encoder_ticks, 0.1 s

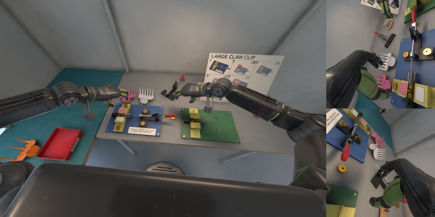R joints 61 46 -75 103 74 -40 -26, 501 -82 114, 29 9 -95, 25 95 16, 65, tips 15 7 125, 24 87 125, 6 87 126, -10 40 66, -21 39 59. L joints 71 84 -87 127 67 -31 -4, 421 266 158, 29 4 -95, -61 78 -16, 66, tips 15 -6 124, 24 -87 125, 6 -87 125, -10 -40 66, -22 -39 59. Torso joints 454. Base. Head 5 56. Camera 93 7 610, 55 5 -83, 9 -100 0
2741,2569,1197,3223,2893,1591,1749,65,15,7,125,24,87,125,6,87,126,-10,40,66,-21,39,59,2853,3007,1058,3494,2808,1695,1998,66,15,-6,124,24,-87,125,6,-87,125,-10,-40,66,-22,-39,59,454,0,0,2048,2104,2686

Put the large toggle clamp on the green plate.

2761,2452,1215,3056,2919,1582,1772,65,15,6,125,24,87,126,6,87,126,-10,40,66,-21,39,59,2853,3008,1058,3494,2809,1695,1997,66,15,-6,124,24,-87,125,6,-88,125,-10,-40,67,-22,-39,59,454,0,0,2048,2104,2685
